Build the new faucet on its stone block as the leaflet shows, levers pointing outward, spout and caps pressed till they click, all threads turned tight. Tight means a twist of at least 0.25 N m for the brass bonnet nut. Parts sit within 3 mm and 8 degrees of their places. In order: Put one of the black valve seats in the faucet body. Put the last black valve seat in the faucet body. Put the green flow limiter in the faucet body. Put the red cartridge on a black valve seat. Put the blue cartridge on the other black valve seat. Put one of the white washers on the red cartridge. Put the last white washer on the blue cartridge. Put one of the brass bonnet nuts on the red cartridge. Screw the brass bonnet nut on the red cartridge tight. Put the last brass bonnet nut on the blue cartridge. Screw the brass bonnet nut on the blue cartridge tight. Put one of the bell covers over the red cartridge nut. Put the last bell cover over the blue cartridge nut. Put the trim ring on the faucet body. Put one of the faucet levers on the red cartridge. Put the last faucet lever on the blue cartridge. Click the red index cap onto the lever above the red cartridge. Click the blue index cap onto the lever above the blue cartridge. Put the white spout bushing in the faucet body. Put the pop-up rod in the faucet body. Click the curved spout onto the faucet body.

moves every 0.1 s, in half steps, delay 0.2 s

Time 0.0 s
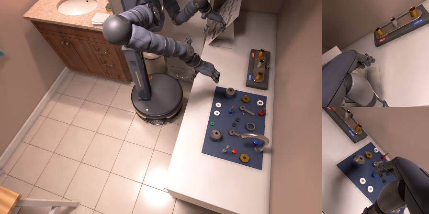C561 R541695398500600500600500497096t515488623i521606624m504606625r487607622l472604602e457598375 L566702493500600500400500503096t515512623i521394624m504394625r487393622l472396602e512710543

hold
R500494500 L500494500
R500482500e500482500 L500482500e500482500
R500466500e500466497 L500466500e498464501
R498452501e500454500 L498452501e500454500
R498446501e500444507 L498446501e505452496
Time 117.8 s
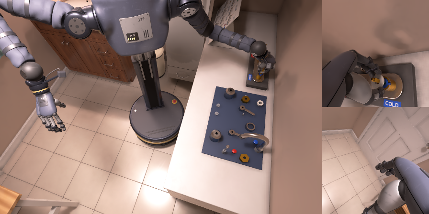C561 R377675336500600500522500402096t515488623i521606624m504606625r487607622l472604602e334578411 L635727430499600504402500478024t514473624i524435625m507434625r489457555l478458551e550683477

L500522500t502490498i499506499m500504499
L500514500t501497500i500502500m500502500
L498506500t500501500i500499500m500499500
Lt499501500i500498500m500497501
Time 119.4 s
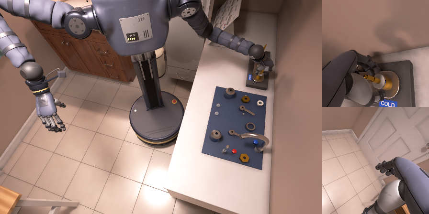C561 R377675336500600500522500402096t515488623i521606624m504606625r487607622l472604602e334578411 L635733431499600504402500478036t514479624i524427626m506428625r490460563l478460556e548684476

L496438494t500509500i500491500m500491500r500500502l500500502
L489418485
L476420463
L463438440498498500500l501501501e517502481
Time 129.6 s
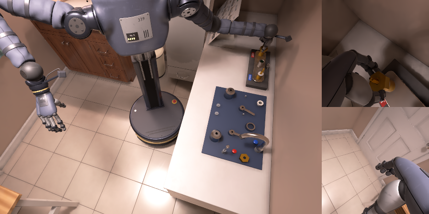C561 R377675336500600500522500402096t515488623i521606624m504606625r487607622l472604602e334578411 L651729480500600500447500415036t515480624i524429626m506428625r490457556l478458551e558677477

hold
L500502500
L500506500
L498508500
L498508500
L500510500
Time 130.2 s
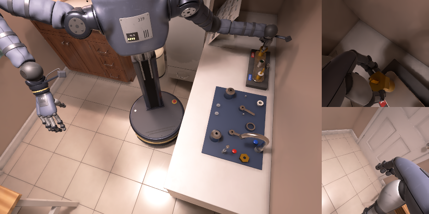C561 R377675336500600500522500402096t515488623i521606624m504606625r487607622l472604602e334578411 L651729480500600500447500415036t515480624i524429626m506428625r490457556l478458551e558677477

L500512500
L500514500
L500512500
L500500500
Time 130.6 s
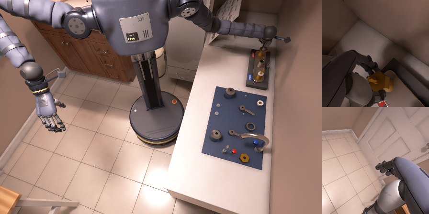C561 R377675336500600500522500402096t515488623i521606624m504606625r487607622l472604602e334578411 L651731480500600500447500415036t516479624i524429626m506428625r490457556l478458551e558678476

hold
hold
hold
hold
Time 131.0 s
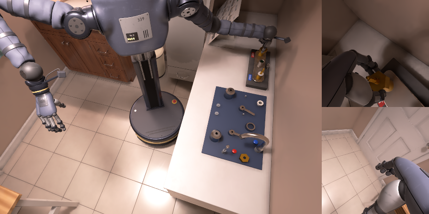C561 R377675336500600500522500402096t515488623i521606624m504606625r487607622l472604602e334578411 L651732480500600500447500415036t516479624i524429626m506428625r490457556l478458551e558678476

hold
L498502500500514500500t500483496
L498502500500528500500
L498502500500532500500
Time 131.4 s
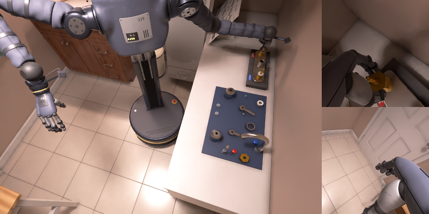C561 R377675336500600500522500402096t515488623i521606624m504606625r487607622l472604602e334578411 L651731480500600500447500415036t516479624i524429626m506428625r490457556l478458551e558678476

L498502500500532500500
L500502500500534500500
L500502500500534500500
L498502500500534500500
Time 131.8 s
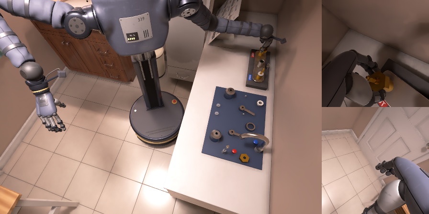C561 R377675336500600500522500402096t515488623i521606624m504606625r487607622l472604602e334578411 L651732480501600500430500428036t516479624i524428626m506428625r490457556l478458551e554677481

L498502500500534500500
L500502500500534500500
L500502500500532502500
L498502500500532502500
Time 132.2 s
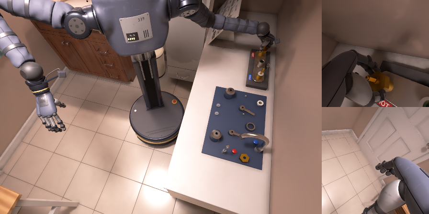C561 R377675336500600500522500402096t515488623i521606624m504606625r487607622l472604602e334578411 L651732479501600500414501448036t515479624i524428626m506428625r490457556l478458551e551675487

L498502500500532500500t500487498i499508499m500506499
L498502500498520500500t500496500i500503500m500502500
Lt500501500i500499500m500499500
Lt500502500i500498500m500498500
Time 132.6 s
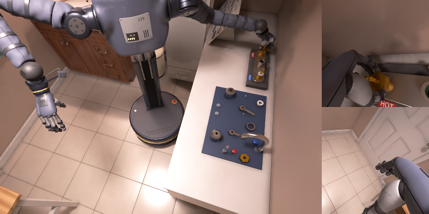C561 R377675336500600500522500402096t515488623i521606624m504606625r487607622l472604602e334578411 L651732479500600500404500470036t515479624i524428626m506428625r490457556l478458551e550671492

L500502500500500500500t500503500i500497500m500497500
Lt500504500i500496500m500496500
Lt500510500i500490499m500490500r500502504l500502503
Lt500508500m500492500r500501504l501503505
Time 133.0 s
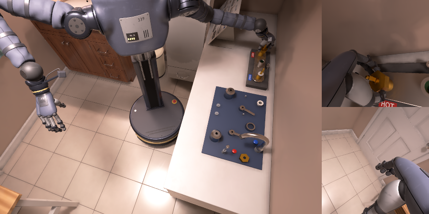C561 R377675336500600500522500402096t515488623i521606624m504606625r487607622l472604602e334578411 L651732479500600500404500473041t515481624i524425626m506425625r490457556l478458551e549671492

Lr500502507l500501503
Ll501501505
Lr500500503
Lr500500502l501501504
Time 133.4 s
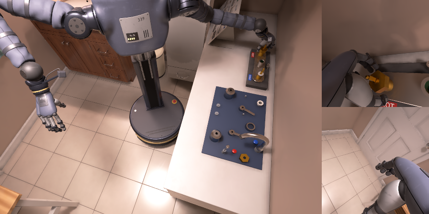C561 R377675336500600500522500402096t515488623i521606624m504606625r487607622l472604602e334578411 L651732480500600500404500473059t515490624i524416625m506416625r490459560l478460555e549671492

L502500504500498500500r500500502
L513502527500486500500
L525504551502472500500r500500501
L531504552502464500500r500500501
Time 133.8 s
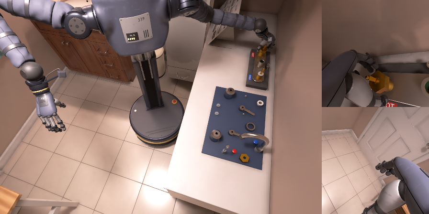C561 R377675336500600500522500402096t515488623i521606624m504606625r487607622l472604602e334578411 L651732480500600500404500473060t515490624i524415625m506416625r490460565l479461559e550671492

L536502538500464500500
L541502514500468500500t501495500
L542502494500474500500t503494500
L534498470500484498500t506494501
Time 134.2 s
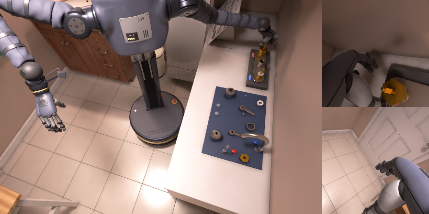C561 R377675336500600500522500402096t515488623i521606624m504606625r487607622l472604602e334578411 L657732490500600500413500451064t513495624i524415625m506416625r490460566l479461559e556671488

L518498453t509498501e521500479
L497502448502498500500t509504501
R498502498 L476504453t508511501
L457504470t503514501
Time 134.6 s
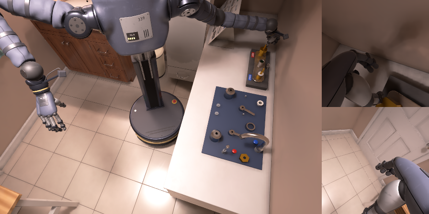C561 R377674336500600500522500402096t515488623i521606624m504606625r487607622l472604602e334578411 L663732486500600499419500441049t512479624i524415625m506416625r490460566l479461559e564670481

L448502493t498514500
L453502518t496511499
L464502532t494507499
R502500500 L482502543t493503500
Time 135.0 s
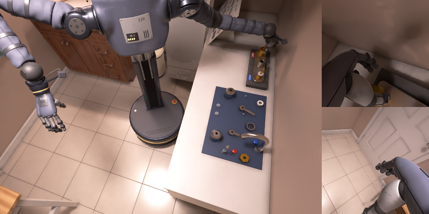C561 R377675336500600500522500402096t515488623i521606624m504606625r487607622l472604602e334578412 L657732479500600501420500441059t522490625i524415625m506416625r490460566l479461559e558674482

R502500498 L502502546t493499500
R500500500 L522500535t497495500
L537500524t500493500
L544500504t502492501
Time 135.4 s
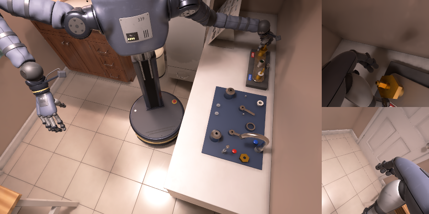C561 R377675336500600500522500402096t515488623i521606624m504606625r487607622l472604602e334578411 L653733488500600500420500441067t515498624i524415625m506416625r490460566l479461559e554673487

L545500484t504493501
L536498464
L521500451t509498501
L497502448t509505500
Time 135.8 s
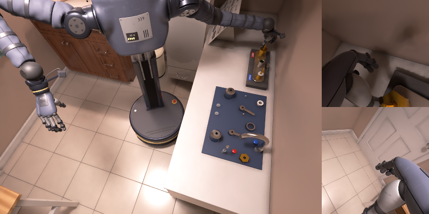C561 R377675336500600500522500403096t515488623i521606624m504606625r487607622l472604602e334578411 L661733491499600501419500441059t509489624i524415625m506416625r490460566l479461559e561670484

L474502453t508511500
L457504472t503514500
L450504496t498513500e459514526
L453502518t495510500e458506532
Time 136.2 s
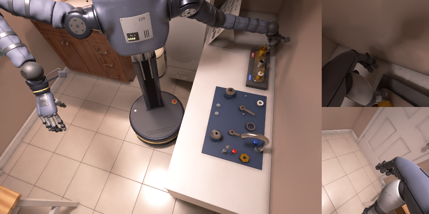C561 R377675336500600500522500402096t515488623i521606624m504606625r487607622l472604602e334578411 L662732481500600500419500441051t521482624i524415625m506416625r490460566l479461559e562672480

R500498502 L462502532t494507500
L482502541t493502500
R502500498 L500502546t493498500
R500500500 L522500537t496495500
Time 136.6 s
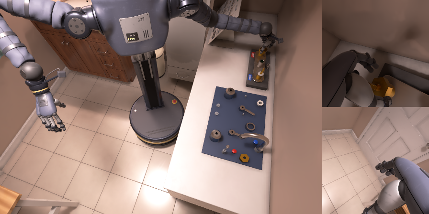C561 R377675336500600500522500402096t515488623i521606624m504606625r487607622l472604602e334578412 L653732482500600500420500441066t521497624i524415625m506416625r490460566l479461559e555674486

L535500524t499494500
L544500504t501492501
L545500484t504492501
L536498466t506493501
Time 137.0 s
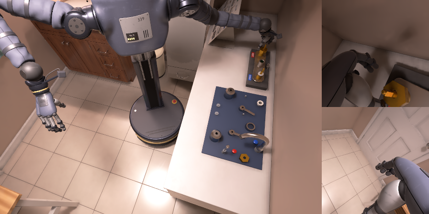C561 R377675336500600500522500402096t515488623i521606624m504606625r487607622l472604602e334578411 L656733491500600501419500441066t511497624i524415625m506416625r490460566l479461559e557671486

L522500455t509497501
L510502462t510503500
L499502480t509508500
Lt505510500
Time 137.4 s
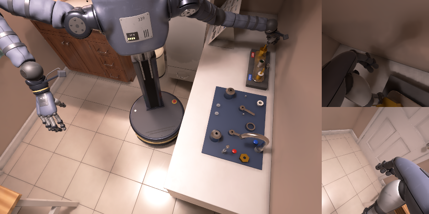C561 R377675336500600500522500403096t515488623i521606624m504606625r487607622l472604602e334578411 L664732487500600500419500441050t510481624i524415625m506416625r490460566l479461559e564670481

L494502500t502511500
Lt499511500
Lt497511500
Lt495510500
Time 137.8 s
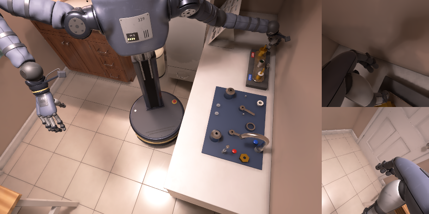C561 R377675336500600500522500402096t515488623i521606624m504606625r487607622l472604602e334578411 L664732484500600500419500441054t521485624i524415625m506416625r490460566l479461559e565670480

Lt493510500
Lt492509500
L492504500t491509499
L483504487t490508499
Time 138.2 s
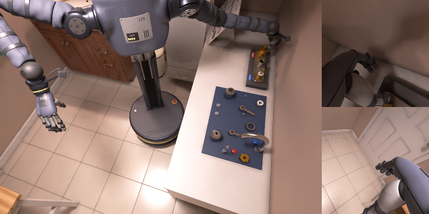C561 R377675336500600500522500402096t515488623i521606624m504606625r487607622l472604602e334578411 L664732484500600500420500441059t521490624i524415625m506416625r490460566l479461559e565670480

R498500500 L469504474t489508499
L455504478t489508499
L448502493t489506499
L451502516t491502499
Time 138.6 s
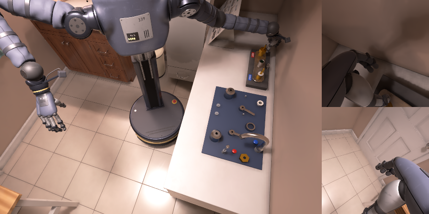C561 R377675336500600500522500402096t515488623i521606624m504606625r487607622l472604602e334578411 L662733481500600500420500440062t518492625i524415625m506416625r490460566l479461559e563672480

L460500532t493498499
L480502541t498495500e479492527
L500502542t505494501
L520500535t507495501
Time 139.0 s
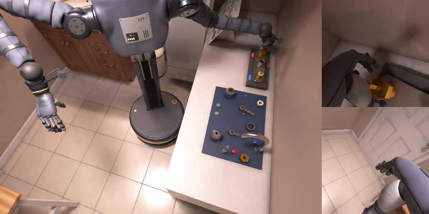C561 R377675336500600500522500402096t515488623i521606624m504606625r487607622l472604602e334578411 L653733483500600501420501441067t508498624i524415625m506416625r490460566l479461559e554674485

L535500524
L542500506t503498500
L545498488t504497500
L536498468t506496500
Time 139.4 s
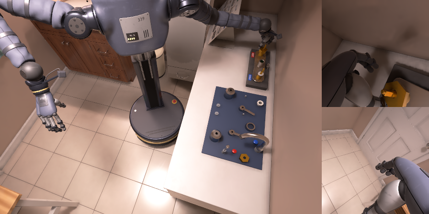C561 R377675336500600500522500402096t515488623i521606624m504606625r487607622l472604602e334578411 L656733491499600501419500441063t512494624i524415625m506416625r490460566l479461559e557671487

L524500451t509499501
L501502446t510504501
L478502451t509511501
L457504470t504514501
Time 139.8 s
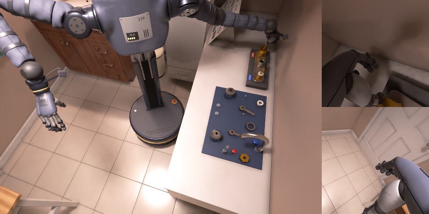C561 R377674336500600500522500403096t515488623i521606624m504606625r487607622l472604602e334578411 L663733487500600500419500441050t511481623i524415625m506416625r490460566l479461559e564670481

L448504491t499513500
L451504516t496509500
L462502532t494504500
R502500500 L484500539t495498500
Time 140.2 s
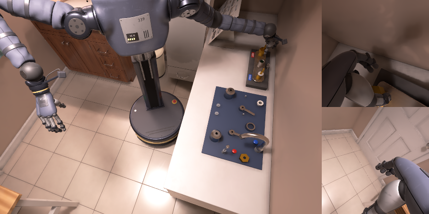C561 R377675336500600500522500402096t515488623i521606624m504606625r487607622l472604602e334578411 L657733479500600501419500441061t522492625i524415625m506416625r490460566l479461559e559674482

L502502542t495494500e499486518
L520500535
L535498526t499494500
L544500508t501493500
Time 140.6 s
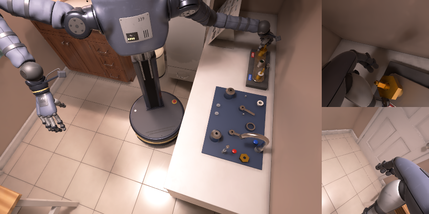C561 R377675336500600500522500402096t515488623i521606624m504606625r487607622l472604602e334578411 L653733487500600500420500441065t515496624i524415625m506416625r490460566l479461559e554673487

L547500488t503492500
L538498468t506493500
R500500498 L522500451t508497500
L499502448t508503501
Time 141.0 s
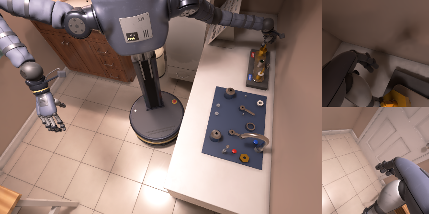C561 R377675336500600500522500402096t515488623i521606624m504606625r487607622l472604602e334578411 L660733491499600500419500441059t509490624i524415625m506416625r490460566l479461559e561670484

L478502451t507509501
L459504470t503513501
L450504492t499515501
L453504516t496512500
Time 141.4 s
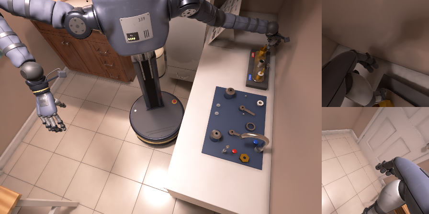C561 R377675336500600500522500402096t515488623i521606624m504606625r487607622l472604602e334578411 L662733481500600500419500441049t520479624i524415625m506416625r490460566l479461559e563671481

L462502532t494509500
L480502541t492504500
R502500500 L498502546t492499500
L518502539t494495500
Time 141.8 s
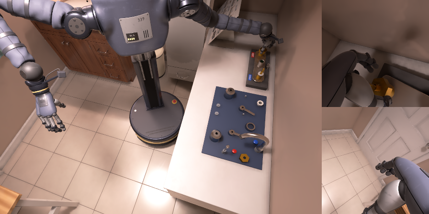C561 R377675336500600500522500402096t515488623i521606624m504606625r487607622l472604602e334578411 L653733482500600500420500441066t521497624i524415625m506416625r490460566l479461559e555674485

L535500526t499494500
R500500500 L544498506t502493500
L545498486t505492501
L536498468t508492501
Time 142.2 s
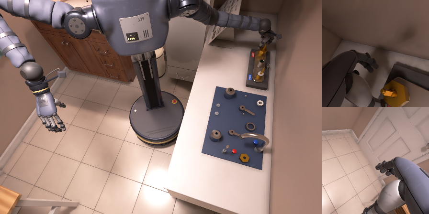C561 R377675336500600500522500402096t515488623i521606624m504606625r487607622l472604602e334578411 L656733491500600500419500441067t511498624i524415625m506416625r490460566l479461559e557672486

L524500453t511494501e523496479
R500500498 L505500442t515497501
L487500439t519503502
L471504450t520512503
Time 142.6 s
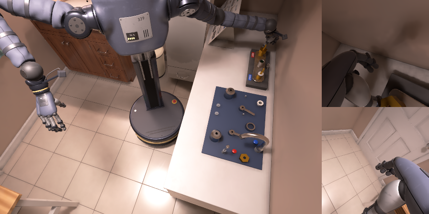C561 R377675336500600500522500403096t515488623i521606624m504606625r487607622l472604602e334578411 L662733488499600501419500441053t502484623i524415625m506416625r490460566l479461559e564670482

R500502494 L458506462t521523503
R496504492 L446510493t515530502
L447510517t507541503
R496502500 L457508522t501550504
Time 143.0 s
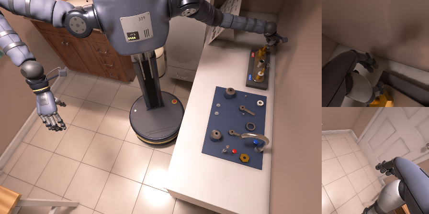C561 R377674337500600500522500402096t515488623i521606624m504606625r487607622l472604602e334578412 L659732480501600500419501442031t521462620i524415625m506416625r490460566l479461559e560672483

L465508510t495556502
L474510501500500504500t491557499
R498502496 L482512505t483535496
R504498498 Lt487491502
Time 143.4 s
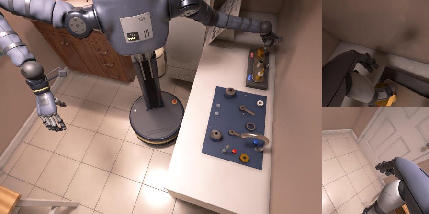C561 R377674337500600500522500402096t515488623i521606624m504606625r487607622l472604602e334578412 L654732483501600499420501441056t540486623i524415625m506416625r490460566l479461559e555673486

Lt490476505
R500498502 Lt494476504
Lt496486501
R496502500 L500498496t497489500
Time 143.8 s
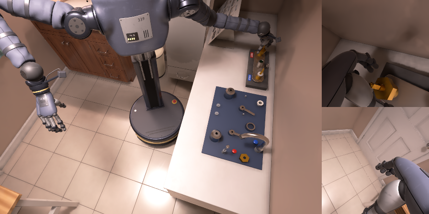C561 R378675336500600500522500402096t515488623i521606624m504606625r487607622l472604602e334578411 L652733484500600500420500440074t519505624i524415625m506416625r490460566l479461559e553674487

L502498498t497489500
Lt499497500i500504500m500503500
L504500502500504500500t501489500i500505500m500505499r500500499
L502500500500510500500t502472498i499513500m500512498r500500497l500499498
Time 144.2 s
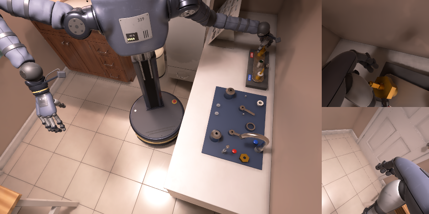C561 R377675336500600500522500402096t515488623i521606624m504606625r487607622l472604602e334578411 L652733483500600500420500441065t515496624i524415625m506416625r490460566l479461559e553674487

L498500496500520500500t504455491i498519497m500518495l501500497
L498498492500528498500t504451488i498519496m499518494r500500497l501500497
L502498494500532498500t500497500i501491501m500491502r500500502l500500502
L508498496500534498500i502485502r500500502l500500502
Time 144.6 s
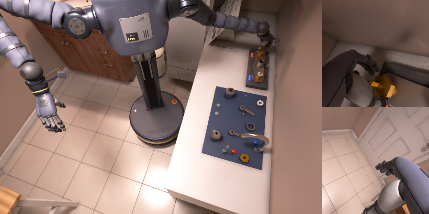C561 R377675336500600500522500402096t515488623i521606624m504606625r487607622l472604602e334578411 L651733482499600500415499447046t515489625i523429625m506428623r490460564l479461558e552673488

L506500494500536500500t499504500i502485501m501483504
L498502492500534500500i501495500m500495501r500500501l500500501
L496498492500526500500i500501500r500500501
L496496494500516500500m500501500
